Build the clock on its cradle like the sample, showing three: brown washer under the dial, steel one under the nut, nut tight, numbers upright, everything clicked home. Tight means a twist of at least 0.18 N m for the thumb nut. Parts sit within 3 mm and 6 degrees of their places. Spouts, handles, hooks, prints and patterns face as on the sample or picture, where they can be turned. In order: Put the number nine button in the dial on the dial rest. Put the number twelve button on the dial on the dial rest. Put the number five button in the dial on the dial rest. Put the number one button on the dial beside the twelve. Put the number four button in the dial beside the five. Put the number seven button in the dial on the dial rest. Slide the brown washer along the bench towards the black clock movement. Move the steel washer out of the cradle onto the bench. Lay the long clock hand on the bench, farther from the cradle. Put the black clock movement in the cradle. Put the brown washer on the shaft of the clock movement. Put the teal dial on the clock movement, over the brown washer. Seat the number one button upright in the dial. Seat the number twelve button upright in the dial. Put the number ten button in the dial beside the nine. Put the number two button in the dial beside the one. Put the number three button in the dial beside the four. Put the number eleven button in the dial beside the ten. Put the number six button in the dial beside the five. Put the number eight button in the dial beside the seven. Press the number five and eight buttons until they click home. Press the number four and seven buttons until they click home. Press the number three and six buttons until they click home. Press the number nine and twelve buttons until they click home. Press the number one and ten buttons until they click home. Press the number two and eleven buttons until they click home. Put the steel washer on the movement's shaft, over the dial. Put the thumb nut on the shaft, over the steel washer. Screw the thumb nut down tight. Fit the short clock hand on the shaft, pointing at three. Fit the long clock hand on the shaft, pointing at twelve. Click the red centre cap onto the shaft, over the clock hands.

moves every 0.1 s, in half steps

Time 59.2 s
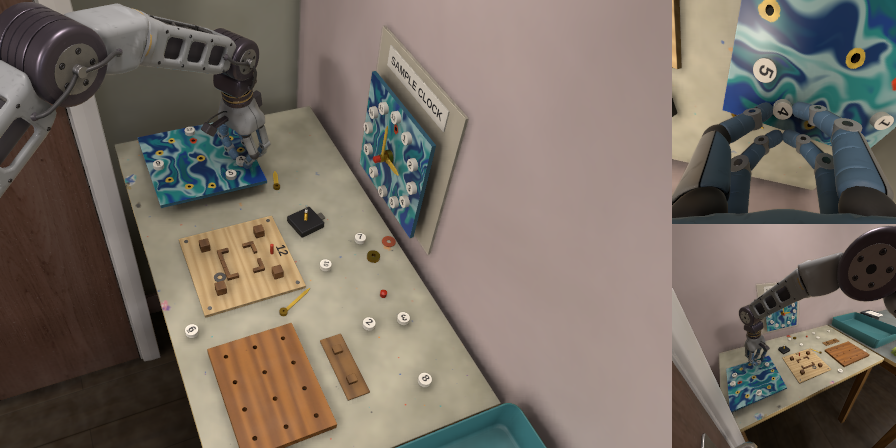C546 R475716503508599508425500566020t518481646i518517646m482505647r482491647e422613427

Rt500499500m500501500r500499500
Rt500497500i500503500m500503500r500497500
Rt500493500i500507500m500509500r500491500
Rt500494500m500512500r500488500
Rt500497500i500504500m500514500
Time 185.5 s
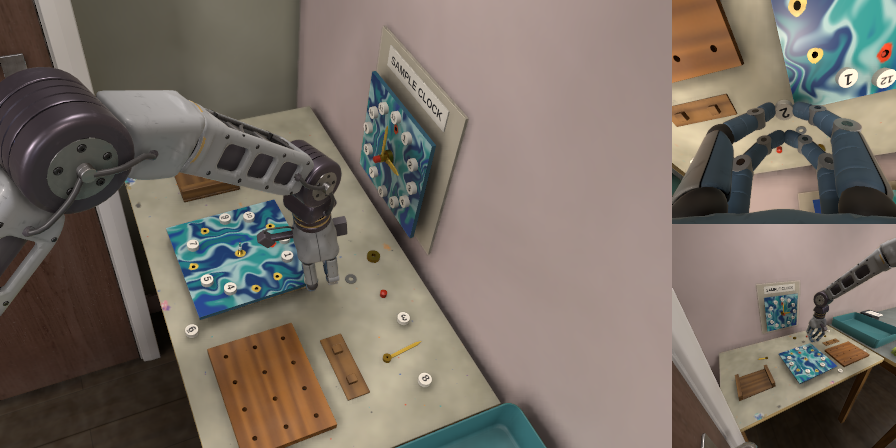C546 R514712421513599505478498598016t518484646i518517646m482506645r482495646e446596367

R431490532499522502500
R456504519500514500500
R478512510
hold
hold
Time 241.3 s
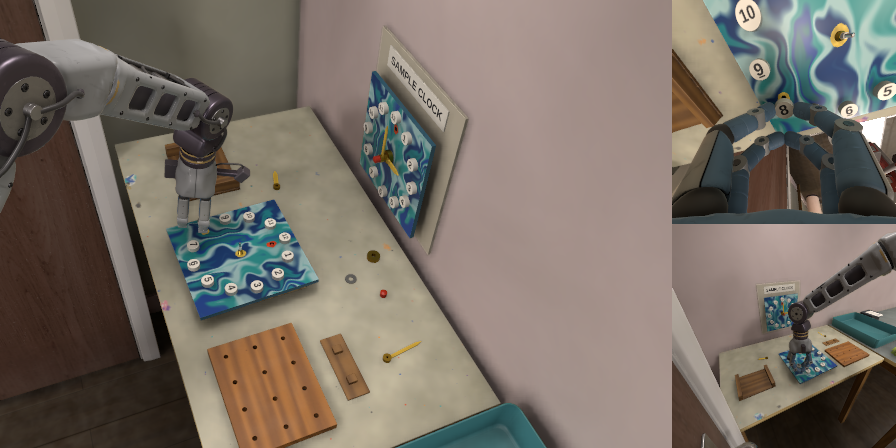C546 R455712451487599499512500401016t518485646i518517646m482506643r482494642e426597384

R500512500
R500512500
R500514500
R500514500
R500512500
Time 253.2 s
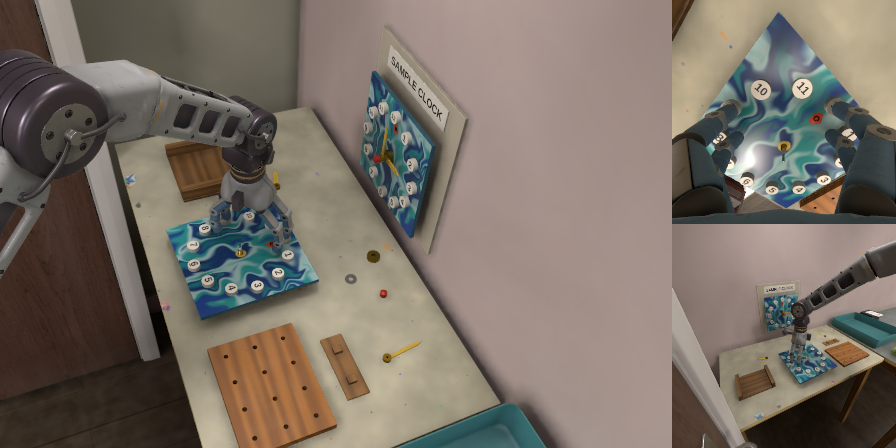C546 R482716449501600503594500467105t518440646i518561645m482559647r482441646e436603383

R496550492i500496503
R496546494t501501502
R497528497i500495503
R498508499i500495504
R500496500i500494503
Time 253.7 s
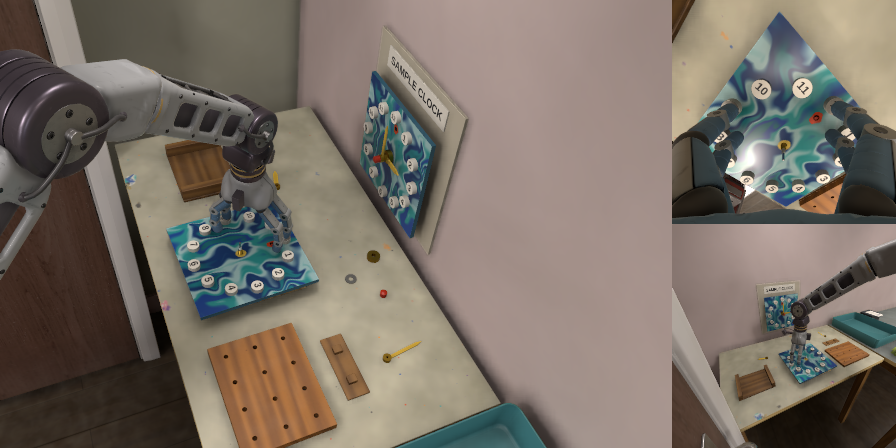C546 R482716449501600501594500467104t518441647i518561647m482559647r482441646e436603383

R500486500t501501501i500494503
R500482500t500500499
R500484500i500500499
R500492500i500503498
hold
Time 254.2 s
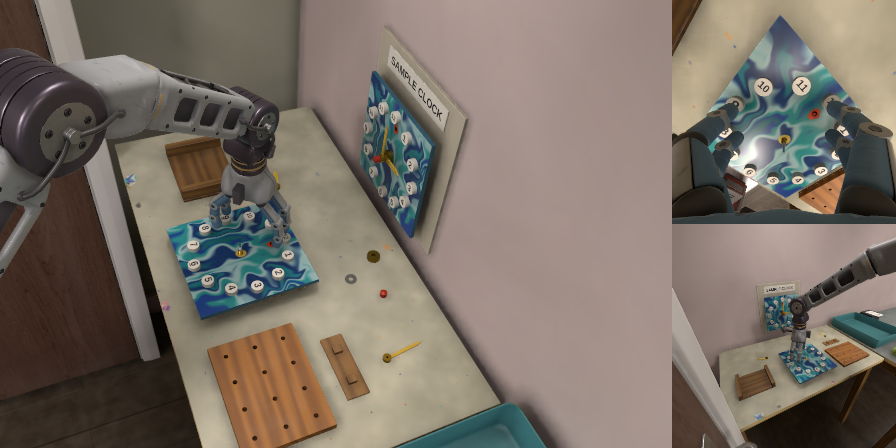C546 R482713449500600500594500467099t519441647i518556648m482559647r482441646e435602383

hold
hold
R503500499500506500500
R506500496500516500500
R511500493500532500500
R514500490500546500500
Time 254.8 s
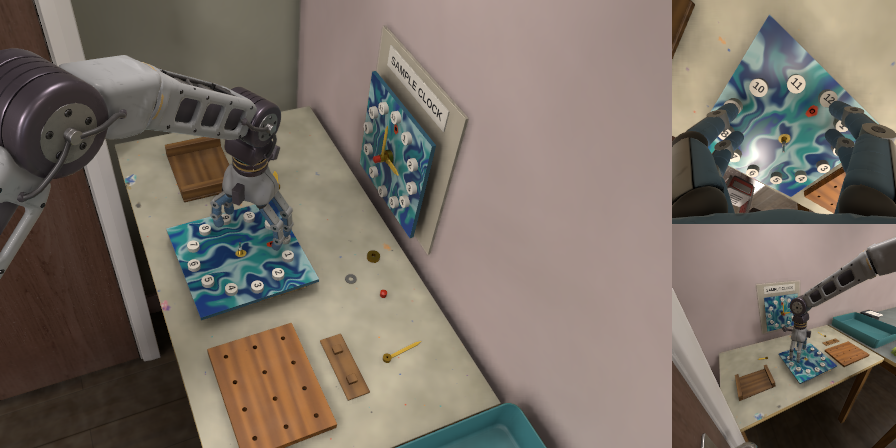C546 R483713449500600500590500457101t519441646i518559647m482559647r482441646e436602382

R516502488500556500500
R516504488500558500500
R513512492500544500500
R510518495500526500500
R504524495500512500500
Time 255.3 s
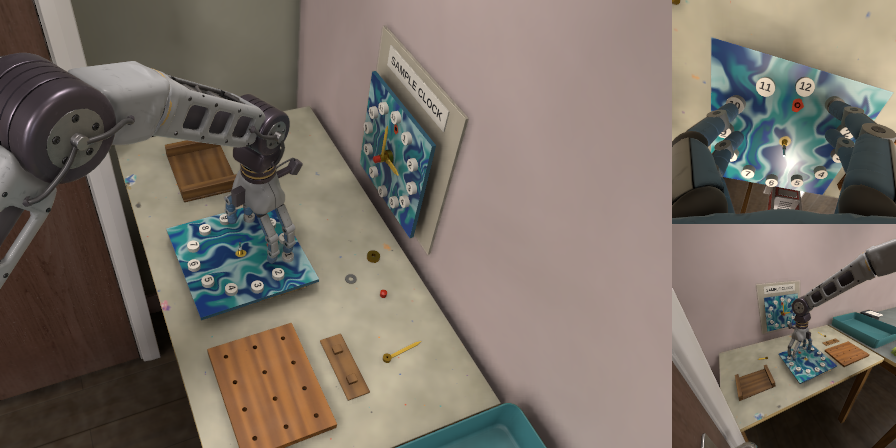C546 R487715446500600500566500425101t519441646i518559647m482559647r482441646e438603382

R499526496
R496532494
R496540494
R494548492
R494552492i500500502
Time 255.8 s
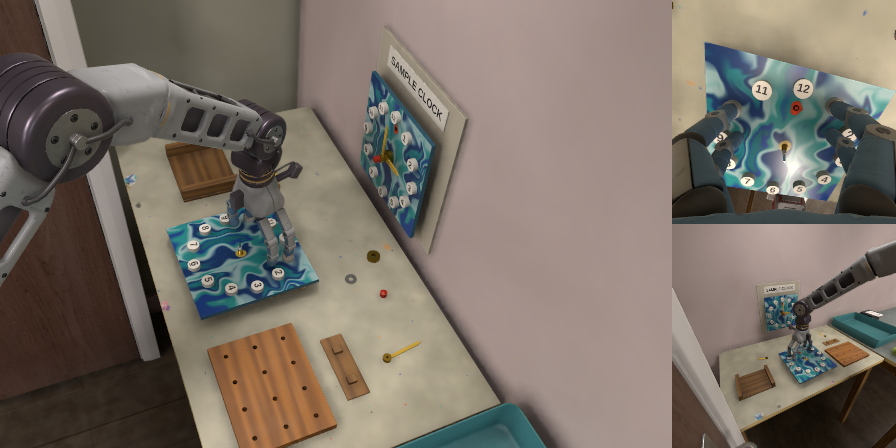C546 R487716446503600501565499424103t518440646i518559645m482559647r482441646e437603382

R494552492t500501501
R494546492i500500503
R497528495t500501502
R499508497i500500504
R501496498
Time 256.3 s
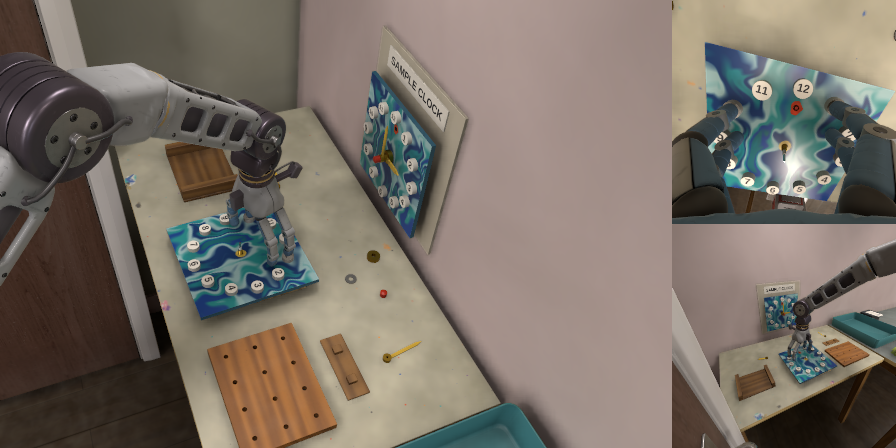C546 R487716446503600501565499424102t518441647i518559647m482559647r482441646e437602382

R501486498
R501484498
R500484500t500500499i500500499
Ri500500498
Ri500500498
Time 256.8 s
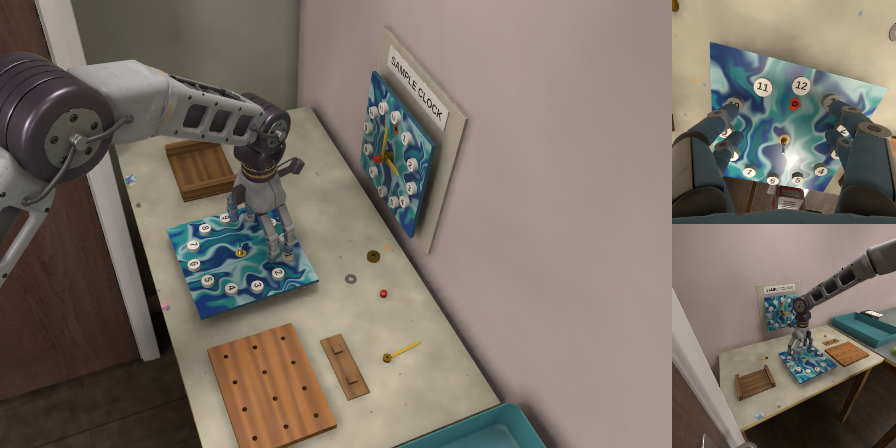C546 R487713446500600500565500424101t518442647i518559648m482559647r482441646e438602381

hold
hold
R501500498500506500500
R502500494500516500500
R506500489500532500500
R507500483499544502500
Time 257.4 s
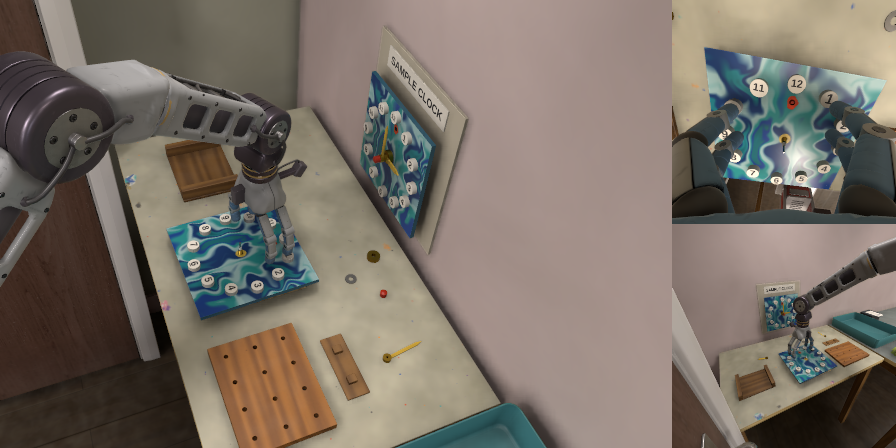C546 R487713445500600501556500417102t518441646i518559647m482559647r482441646e438601380

R508502482499556502500
R508504482500558500500
R507510485500544500500
R506518489500526500500
R502526494500512500500
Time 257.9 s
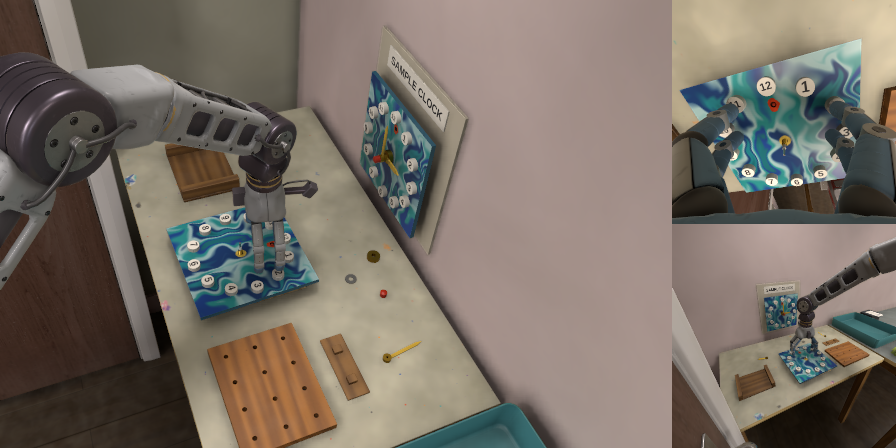C546 R489715441500600501520501402102t518441646i518559647m482559647r482441646e439601379

R499528496
R495532496
R493540496
R494546494i500499502
R494552494t500500501
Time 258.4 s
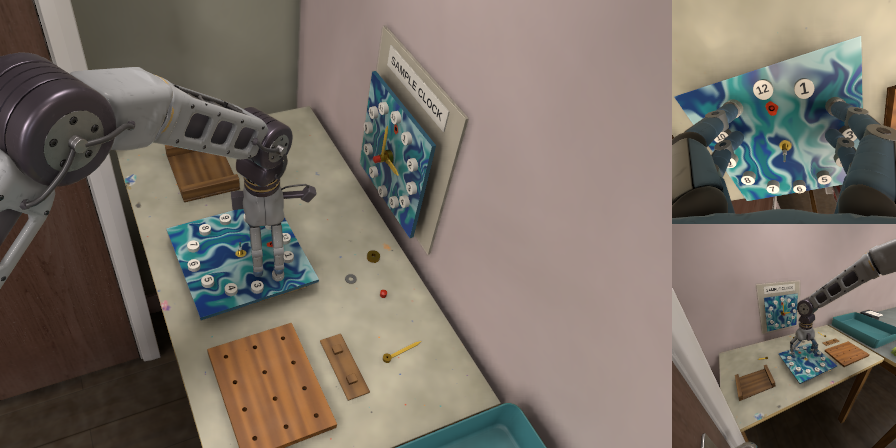C546 R489716441503600501518500402103t518441646i518560645m482559647r482441646e439601379

R494552494i500498503
R494548494
R497530495t500500502i500497504
R499508497
R501490498t500501502
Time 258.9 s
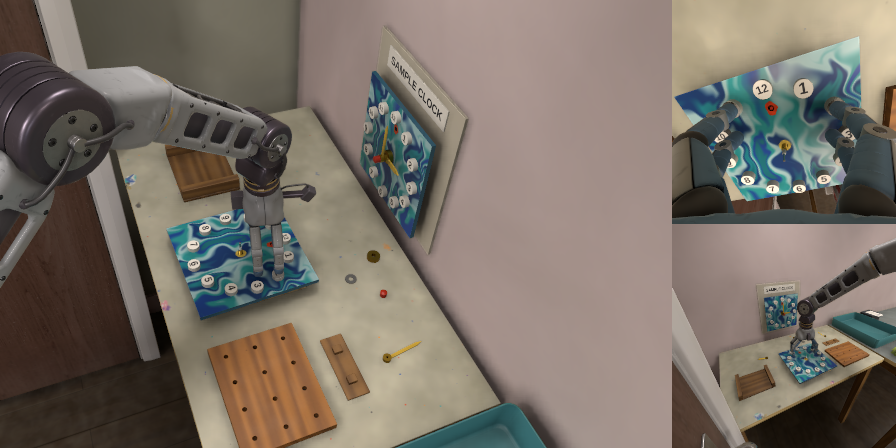C546 R489716441503600500518500402102t518440647i518559647m482559647r482441646e439601379

R500474500i500499502
R500466500t500501500
R500470500t500500499i500501499
Ri500501498
R500494500
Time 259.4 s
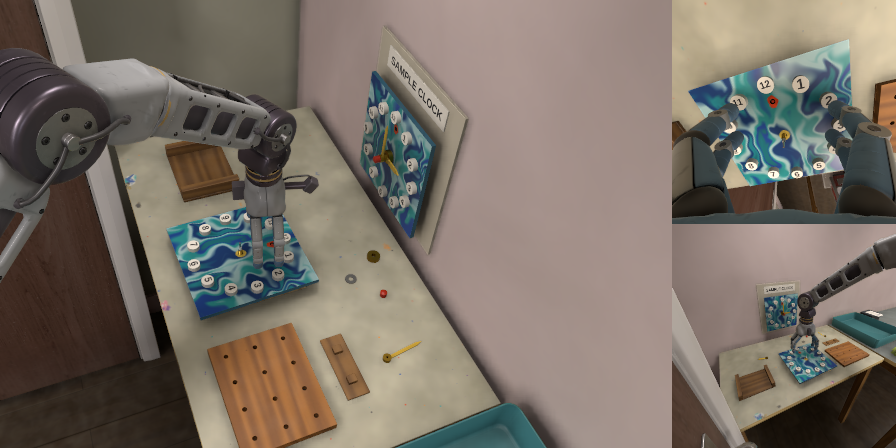C546 R489710441500600501518501402101t518441647i518558648m482559647r482441646e438599377

hold
hold
R499488502
R496478505500496500500
R496478507500474500500
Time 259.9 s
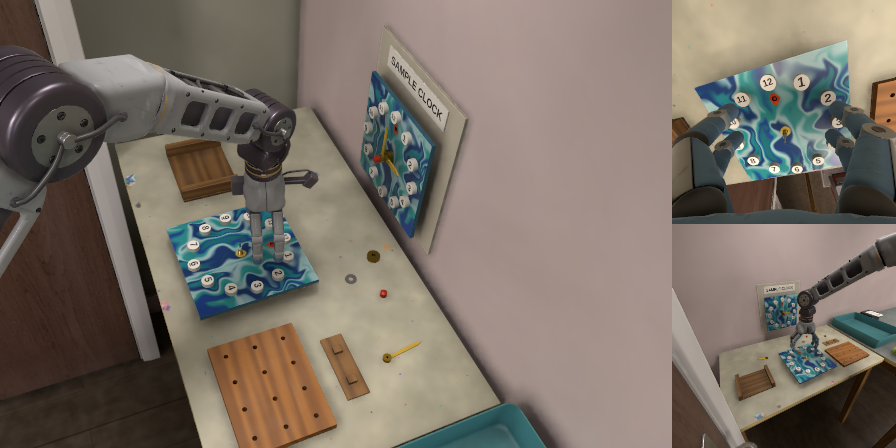C546 R489707441500600501521501402101t518441647i518559647m482559647r482441646e437598377

R493490508500448500500
R493498508500430500500
R491502510500422500500
R490504511500418500500
R490504511501418498500
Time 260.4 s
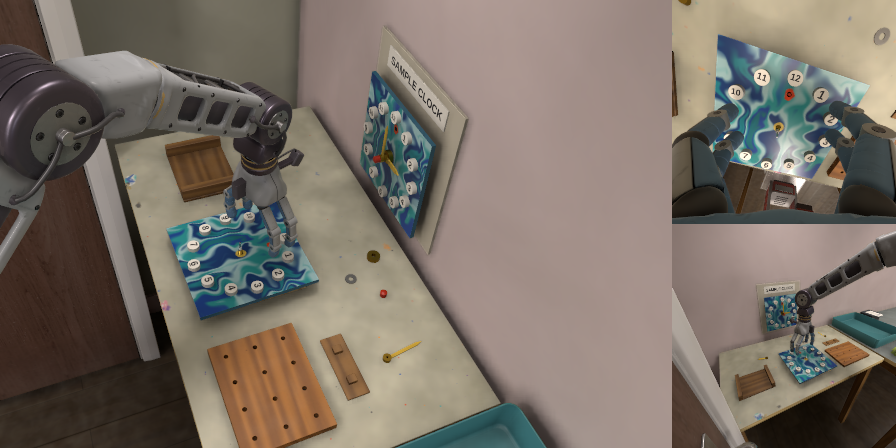C546 R487707444500600500574500433101t518441647i518559647m482559647r482441646e436598378

R492504512501418498500
R492504510500418500500
R491504510500418500500
R491504510502420501500
R491502510502420501500
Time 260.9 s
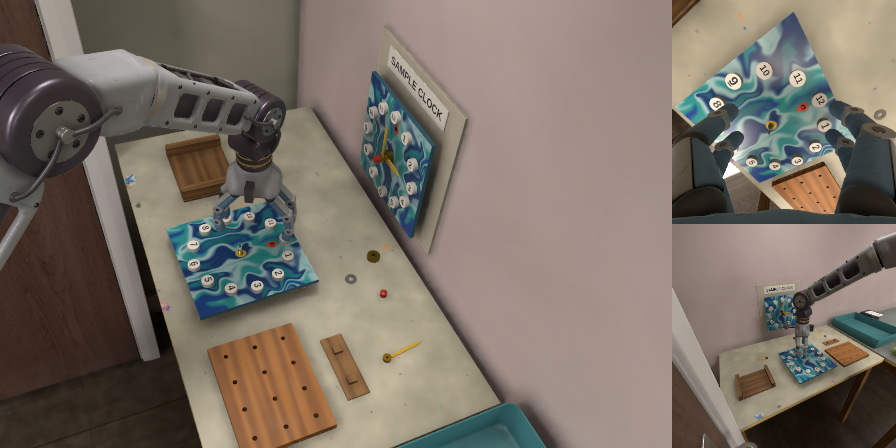C546 R484708446500600501600500497101t518441647i518559647m482559647r482441646e435599379

R492504510500418500500
R492502510501418498500
R492502510501418498500
R493502508502418501500
R493504508500418500500
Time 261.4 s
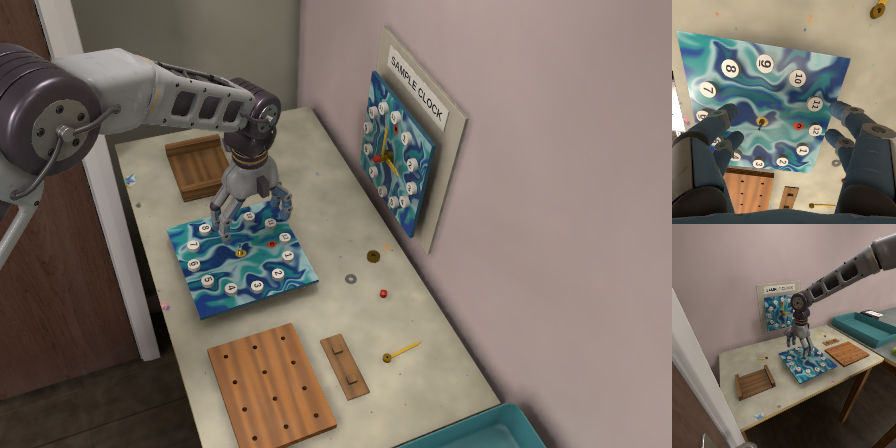C546 R483708449500600501578500563101t518441647i518559647m482559647r482441646e435600381

R493504508500418500500
R491502510501418498500
R492502510500420500500
R491502510500420500500
R492504510500418500500
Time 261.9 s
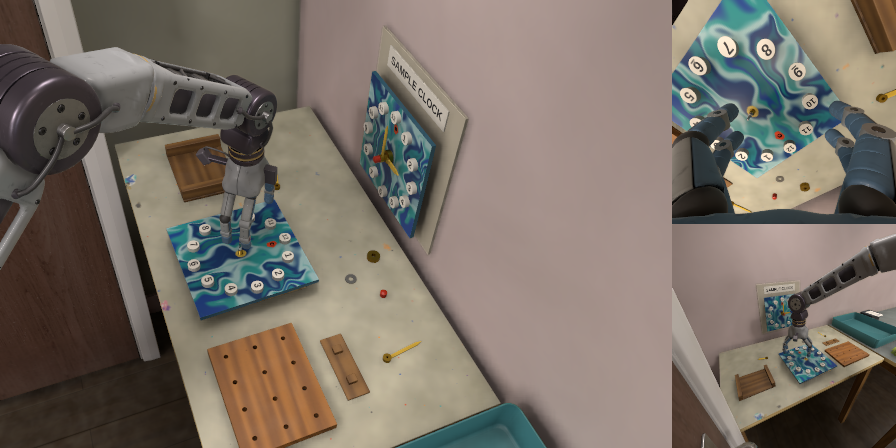C546 R481709451500600500519500598101t518441647i518559647m482559647r482441646e434601382

R491504508503418499500
R493504508502418501500
R491502510500418500500
R492504510500418500500
R491502510501418498500
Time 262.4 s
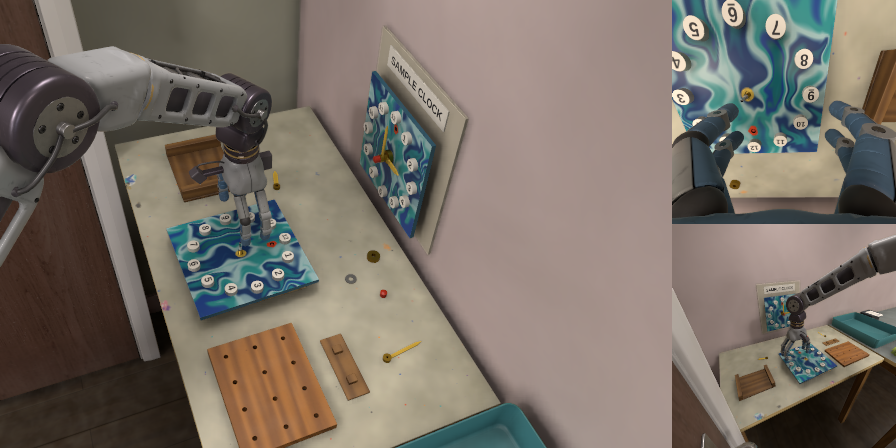C546 R479710453500600500456500590101t518441647i518559647m482559647r482441646e433602384

R493504508501420498500
R491502510501420498500
R492504510500418500500
R492502510500418500500
R492506510500418500500
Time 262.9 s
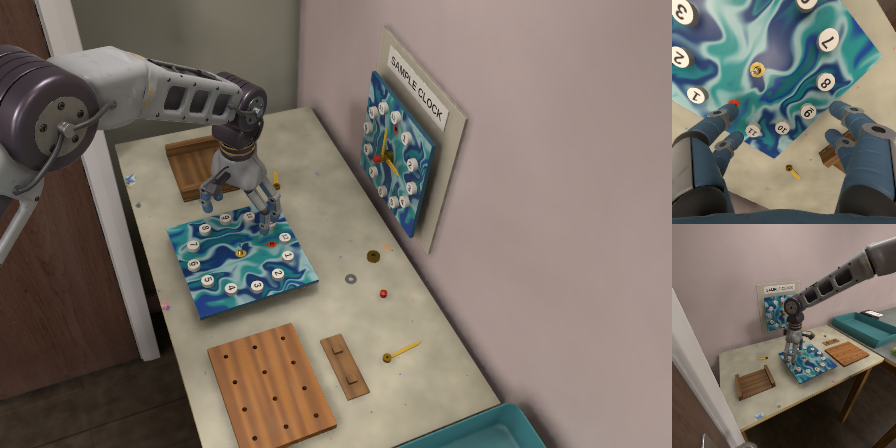C546 R477710456500600500406500534101t518441647i518559647m482559647r482441646e432603385

R491504508502420501500
R494506506502424501500
R494506506501432498500
R493514508501456498500
R491522510500482500500
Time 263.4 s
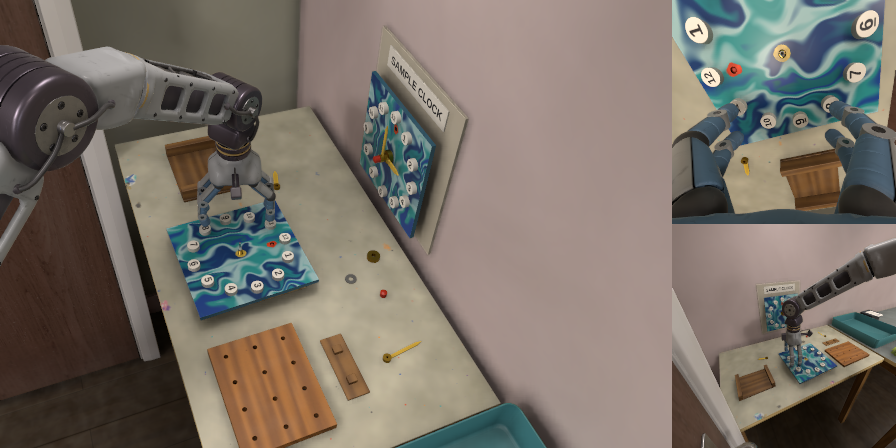C546 R475713458500600501402500481101t518441647i518559647m482559647r482441646e432604387

R494532506
R497536503
R498536499
R496544499
R496552499
